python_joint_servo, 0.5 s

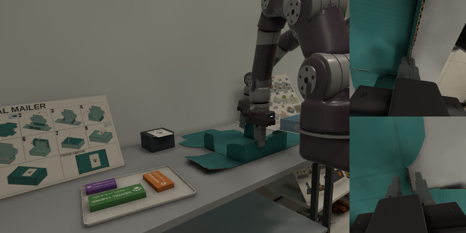R joints -8 43 27 65 -3 33 11, 591 -124 866, 21 0 -98, -2 -100 0, 32. L joints -26 24 30 104 0 22 -64, 375 33 861, 0 0 -100, -100 0 0, 2. Torso joints 689. Base. Camera -199 715 1153, 85 -49 -20, -51 -86 -7
right.servo_j([-0.135, 0.748, 0.465, 1.136, -0.056, 0.578, 0.194])
right.gripper.move(0.032)
left.servo_j([-0.461, 0.421, 0.519, 1.810, 0.007, 0.389, -1.116])
left.gripper.move(0.002)
torso.move(0.689)
base.move(0.000, 0.000, 0.000)

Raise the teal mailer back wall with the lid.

right.servo_j([-0.134, 0.742, 0.470, 1.142, -0.055, 0.568, 0.193])
right.gripper.move(0.020)
left.servo_j([-0.460, 0.423, 0.519, 1.808, 0.009, 0.389, -1.118])
left.gripper.move(0.000)
